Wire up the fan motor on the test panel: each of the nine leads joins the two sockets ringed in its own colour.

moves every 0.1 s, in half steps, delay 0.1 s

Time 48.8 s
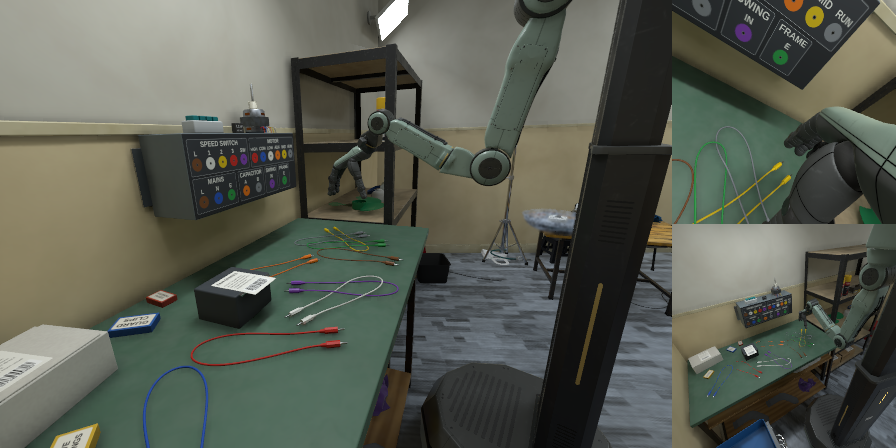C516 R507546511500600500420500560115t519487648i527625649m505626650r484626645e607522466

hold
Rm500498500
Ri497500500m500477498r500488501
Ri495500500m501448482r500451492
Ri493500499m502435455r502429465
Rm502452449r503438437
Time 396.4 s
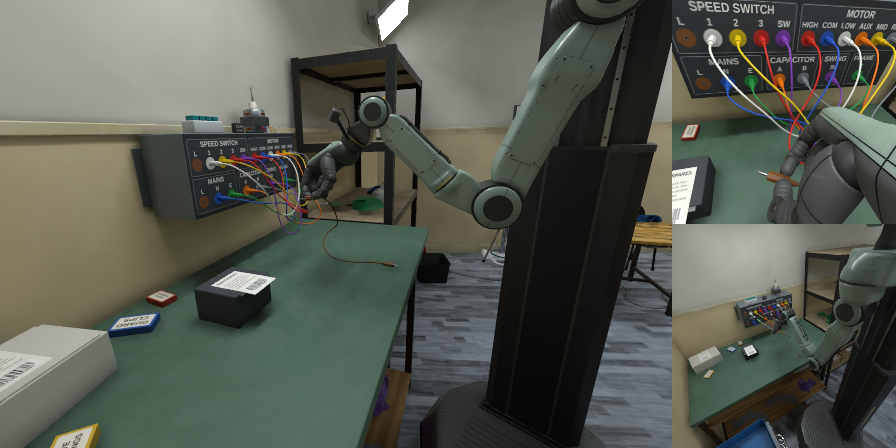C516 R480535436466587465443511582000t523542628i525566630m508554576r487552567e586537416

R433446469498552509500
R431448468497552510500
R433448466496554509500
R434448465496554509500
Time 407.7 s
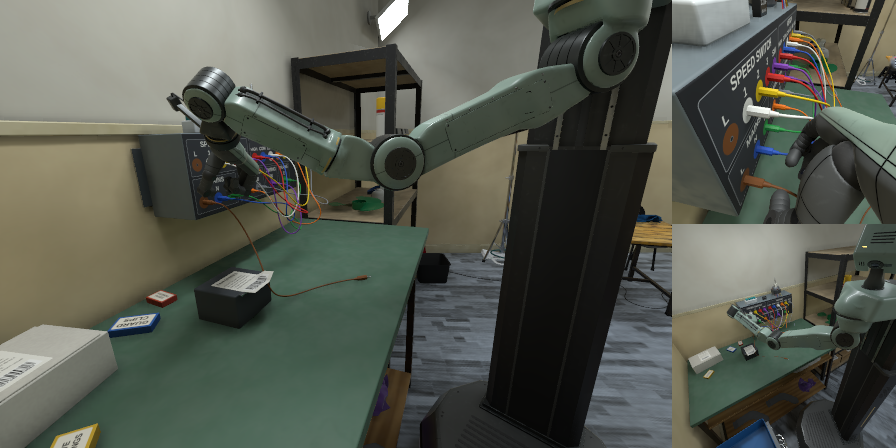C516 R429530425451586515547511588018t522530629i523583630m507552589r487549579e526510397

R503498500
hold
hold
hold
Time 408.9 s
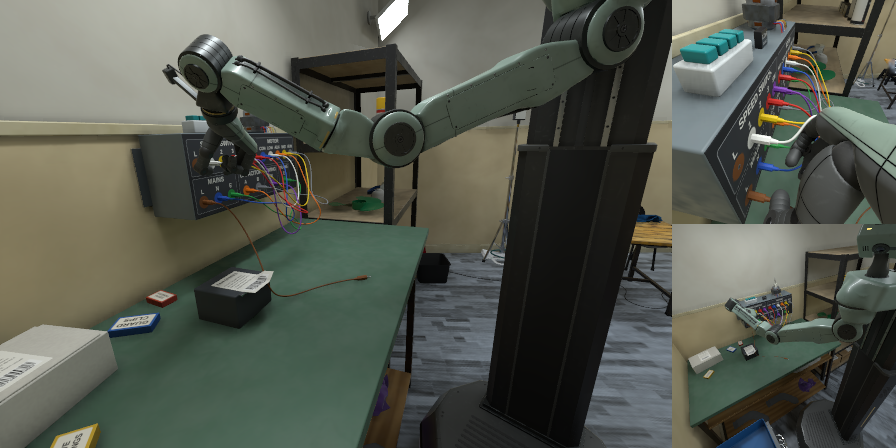C516 R429517425451586515547511588018t522530629i523583630m507552589r487549579e525500397

R500462500e500462500
R502464501e500464500
R503464500e500464500
R500460500e500460500
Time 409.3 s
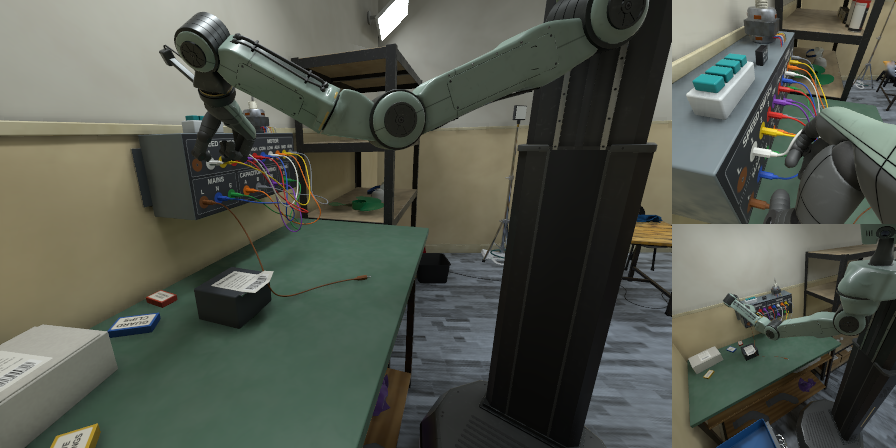C516 R429509425451586515547511588018t522530629i523582631m507552589r487549579e525492397

R500462500e500460500
R500472500e503466500
R500486500e503480500
hold
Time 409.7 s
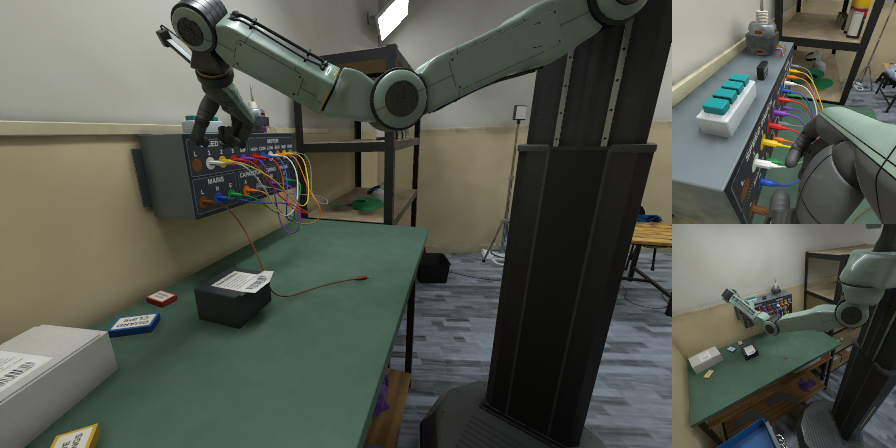C516 R429502425451586515547511588018t522530629i523582631m507552589r487549579e525484397

hold
hold
hold
hold
R516506499497486498500
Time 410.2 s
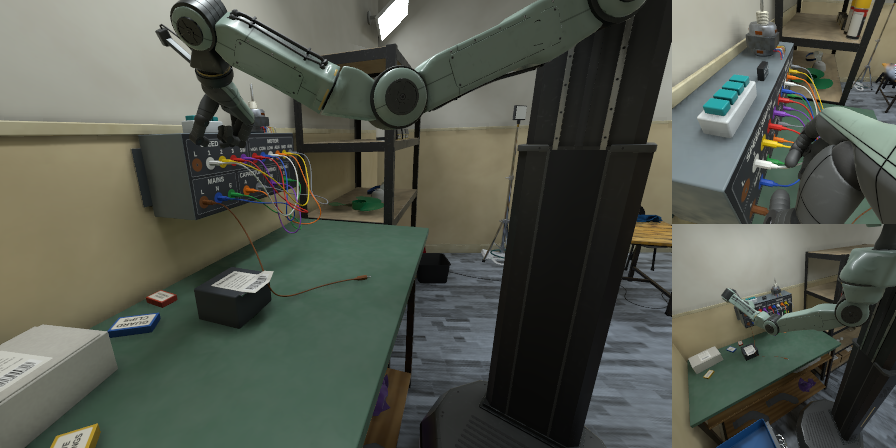C516 R429502425451586515547511588018t522530629i523582631m507552589r487549579e526483397

R531514496493472492500
R543520500493464490500
R548520504494462491500
R554528506496458492500
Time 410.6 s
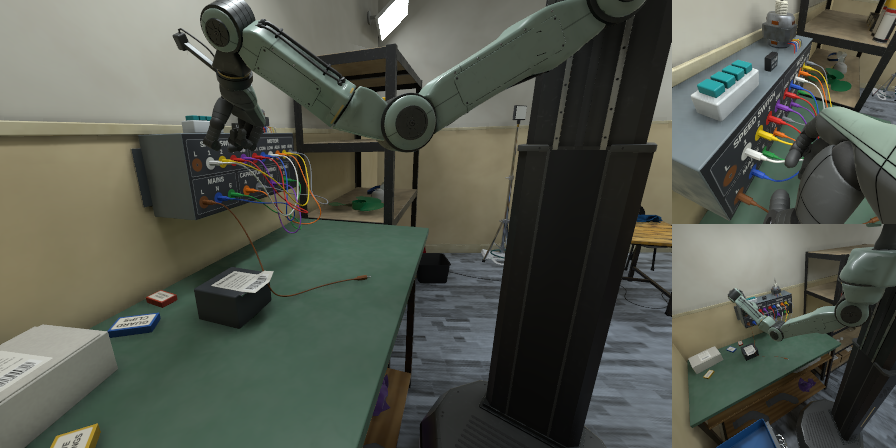C516 R436505425454589501527513595018t522530629i523582631m507552589r487549579e531493399

R558532506496454492500
R561536509497450490500
R563540513500448490500
R565544514502446494500
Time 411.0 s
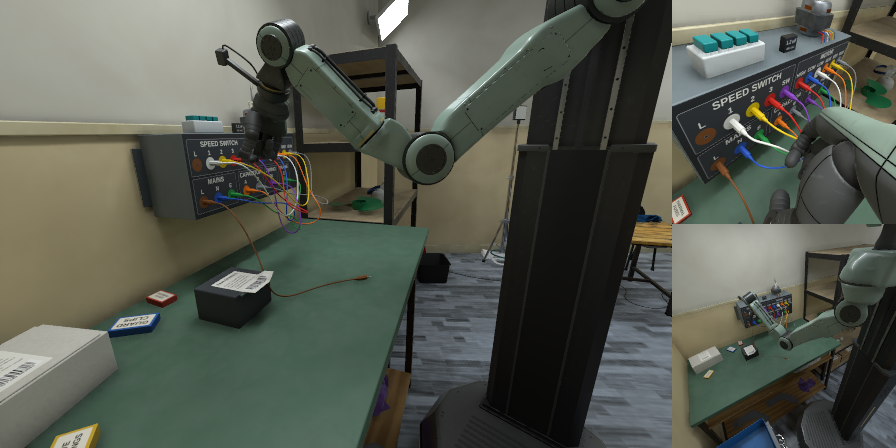C516 R450513425463591484493514599018t522530629i523582631m507552589r487549579e543510405

R563546516502446494500
R563550516504446495500
R562554517503446500500
R561558516502446501500
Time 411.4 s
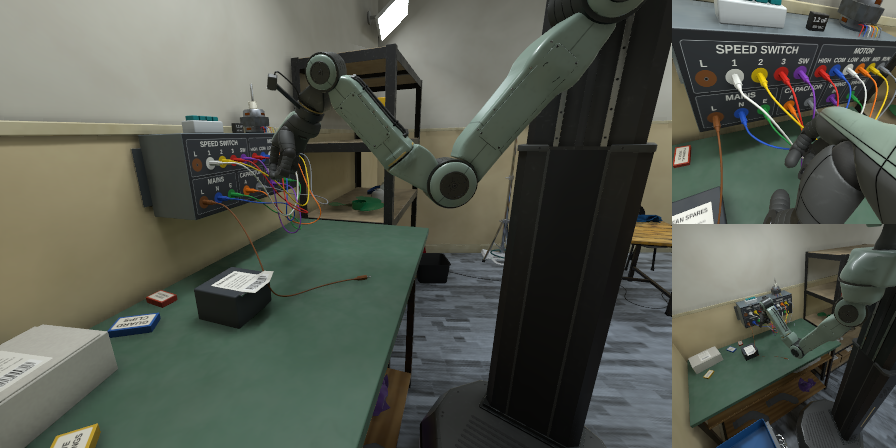C516 R464524428475593474453512588018t522530629i523582631m507552589r487549579e558524412

R558562516500446503500
R559566515498446506500
R560566513496446509500
R559564512496446509500
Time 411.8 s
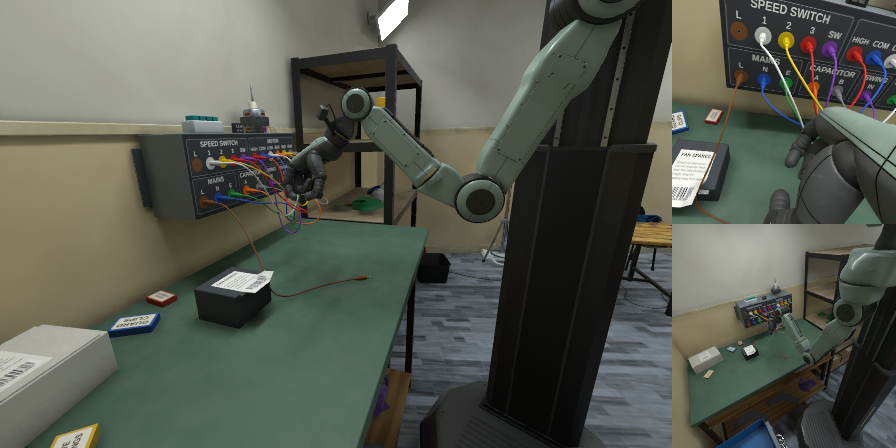C516 R478538431484592465421510561018t522530629i523582631m507552589r487549579e577534418

R554564511498446509500
R550566510500446510500
R544568511501446506500
R538566513502446501500
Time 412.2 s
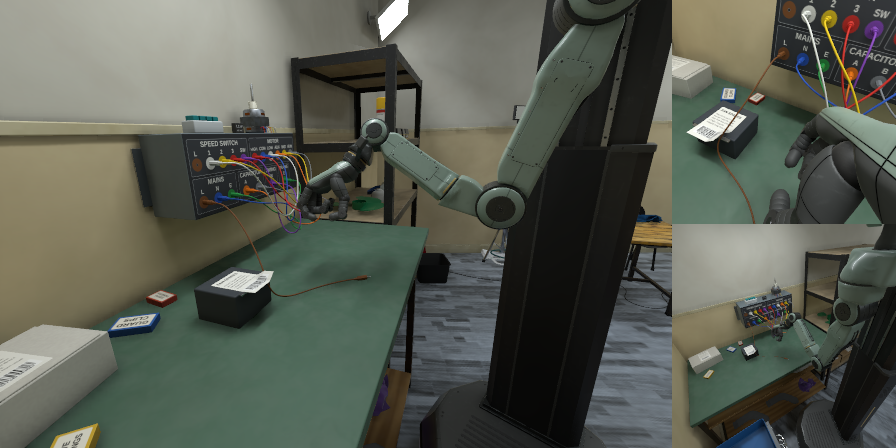C516 R490552434494591460403504524018t522530629i523582631m507552589r487549579e592539420

R531564516504446498500
R527560518505444496500
R521552519502444494500
R521544519499446494500
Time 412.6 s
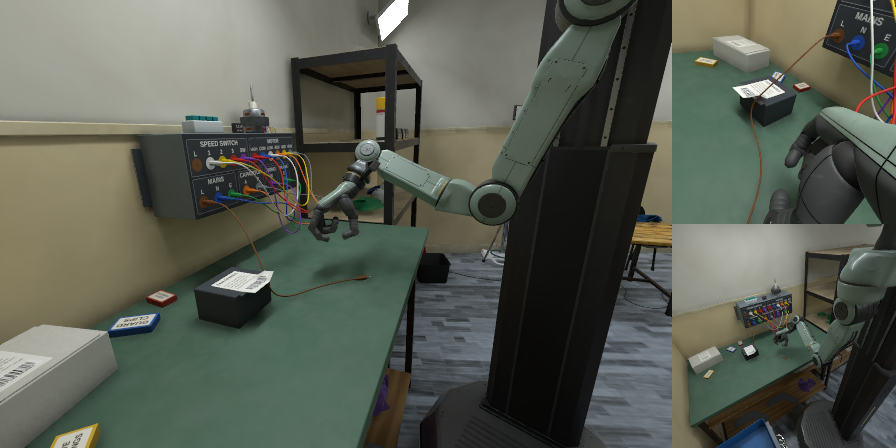C516 R498566437512592463402505482018t522530629i523582631m507552589r487549579e591538424

R521538519498446496500
R521534519496446499500
R523532520493450502500
R521532516490456503500
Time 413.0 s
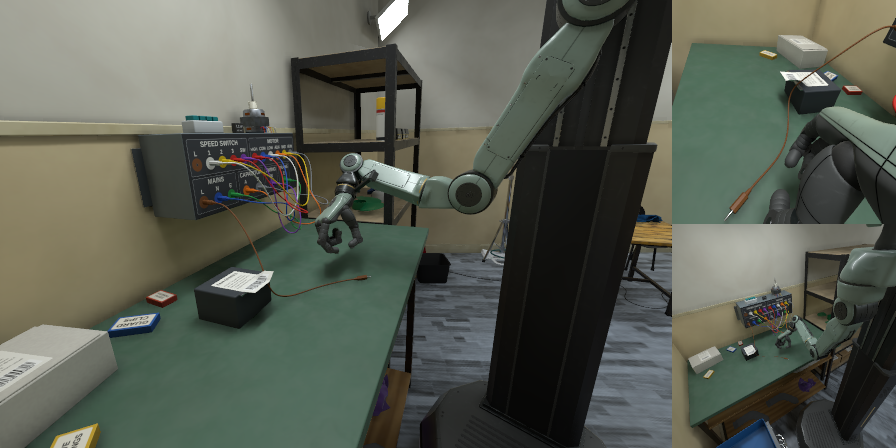C516 R503575442528591469417506444018t522530629i523582631m507552589r487549579e582533432

R517536511492466504500
R511534506495478504500
R506520502
R502504501500498500500
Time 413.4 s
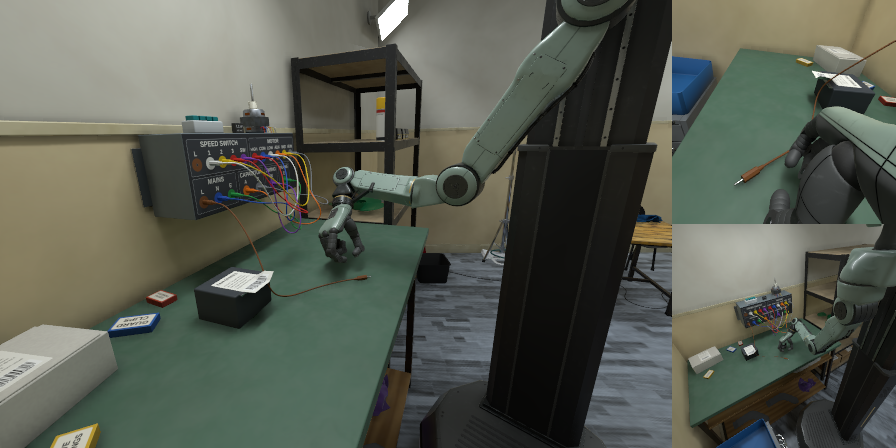C516 R507582444532590470432500427018t522530629i523582631m507552589r487549579e576529437

hold
hold
R505504486500492500500t500501500
R511508473500484497500
